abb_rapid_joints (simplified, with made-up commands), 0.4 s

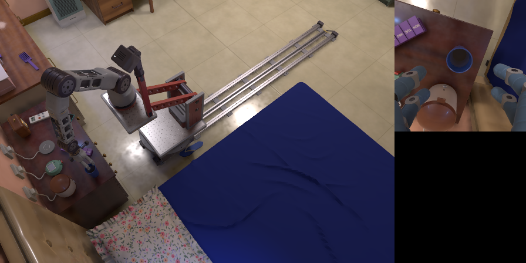R joints -23 38 126 2 16 -87, 663 170 218, -1 1 -100, -31 95 1, 92, tips 18 -54 147, 18 54 147, -18 54 147, -18 -54 147. Torso joints 450. Base. Camera 549 1072 1819, -30 -36 -88, -79 62 2
MoveAbsJ [-22.7,37.9,125.9,2.1,16.5,-87.5], v10, fine, tool0;
g_MoveTo 92.0;
Set_thumb [18.4,-54.1,146.6];
Set_index [18.4,53.8,146.7];
Set_middle [-18.4,53.8,146.7];
Set_ring [-18.4,-53.8,146.7];
Set_torso [449.5];
Set_base [0.0,0.0,0.0];

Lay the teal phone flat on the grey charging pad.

MoveAbsJ [-9.5,38.0,125.0,0.8,17.4,-103.0], v300, fine, tool0;
g_MoveTo 92.2;
Set_thumb [18.4,-54.0,146.6];
Set_index [18.4,54.8,147.0];
Set_middle [-18.4,54.8,147.0];
Set_ring [-18.4,-54.8,147.0];
